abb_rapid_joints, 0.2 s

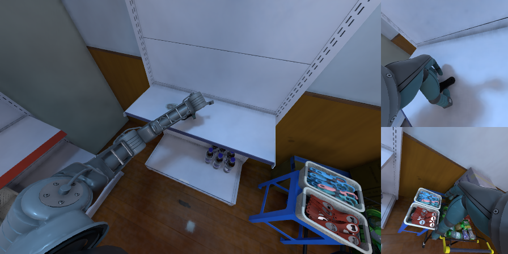R joints 66 52 -33 86 57 -89 17, 638 -402 1125, 0 0 -100, 100 0 0, 96, tips 15 -12 123, 21 106 124, 4 106 125, -13 107 122. L joints 37 37 -24 85 8 -100 76, 610 455 889, 1 2 -100, -36 -93 -2, 28, tips 16 -17 107, 16 -76 108, 6 -44 74, -10 -40 66. Torso joints 322. Base. Head 46 52. Camera 212 54 1479, 43 44 -79, 72 -70 0
T_ROB_R: MoveAbsJ [65.7,51.6,-33.2,85.9,57.0,-89.2,16.5], vmax, fine, tool0;
T_ROB_R: g_MoveTo 96.0;
T_ROB_R: Set_thumb [15.0,-12.0,123.1];
T_ROB_R: Set_index [21.1,105.6,124.2];
T_ROB_R: Set_middle [4.0,106.3,125.3];
T_ROB_R: Set_ring [-12.5,106.7,121.6];
T_ROB_L: MoveAbsJ [37.0,37.4,-24.3,84.9,7.5,-100.5,75.9], vmax, fine, tool0;
T_ROB_L: g_MoveTo 27.9;
T_ROB_L: Set_thumb [16.0,-17.1,106.8];
T_ROB_L: Set_index [16.1,-76.2,107.8];
T_ROB_L: Set_middle [6.4,-43.8,73.8];
T_ROB_L: Set_ring [-9.8,-40.4,66.1];
Set_torso [322.1];
Set_base [0.0,0.0,0.0];
Set_head [45.7,52.1];

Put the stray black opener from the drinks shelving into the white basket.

T_ROB_L: MoveAbsJ [36.1,38.0,-23.9,85.4,7.8,-99.8,75.8], vmax, fine, tool0;
T_ROB_L: g_MoveTo 28.1;
T_ROB_L: Set_thumb [15.4,-17.1,106.7];
T_ROB_L: Set_index [16.1,-76.3,107.8];
T_ROB_L: Set_middle [6.4,-43.8,73.9];
T_ROB_L: Set_ring [-9.9,-40.4,65.8];
Set_base [-0.1,0.2,0.0];
Set_head [45.6,52.1];
